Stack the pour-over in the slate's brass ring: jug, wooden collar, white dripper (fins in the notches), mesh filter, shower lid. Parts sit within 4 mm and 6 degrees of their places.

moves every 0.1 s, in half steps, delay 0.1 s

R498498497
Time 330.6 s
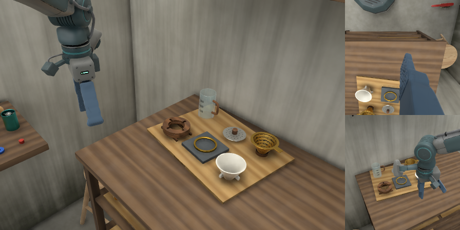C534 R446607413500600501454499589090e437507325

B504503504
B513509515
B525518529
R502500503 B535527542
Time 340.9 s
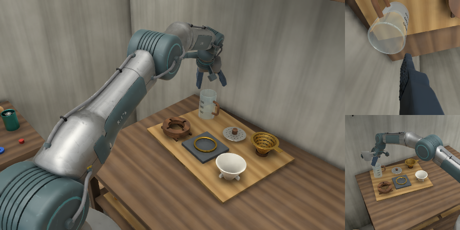C534 R531648525497591542400500493086e490568415

R498550497
R503552498502500499500
R503542498
R502526496
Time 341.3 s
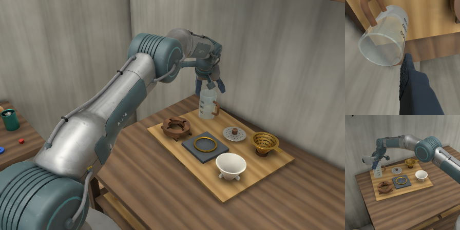C534 R531659526498590543400501493086e491573416

R501508497
R499500496
hold
R499496496
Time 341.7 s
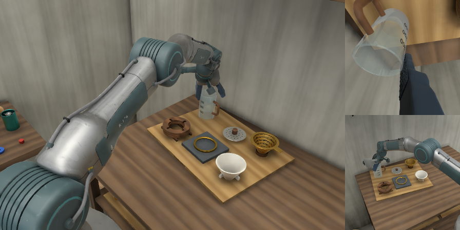C534 R531662526498590543400501493086e491573416

R499496496500500500460
R499498496500500500460
R499496496500500500460
R499496496500500500460
R498496497501500502490
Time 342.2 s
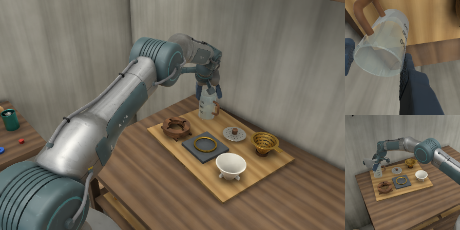C534 R531662525498590543400501493071e491574416

R498496497501500502490
R499496496500500500490
hold
hold
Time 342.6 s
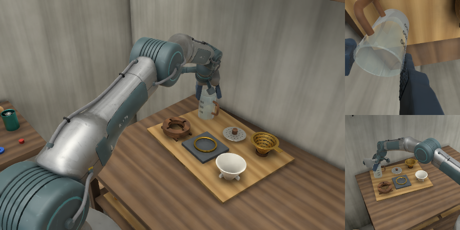C534 R531662525497590543400501493071e491574416

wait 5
R501496494
hold
hold
hold
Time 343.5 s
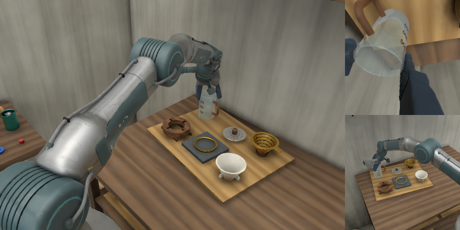C534 R531662525497590543400501493071e491574416

R499478491
R498462482
R495452453502500499500
R491458422
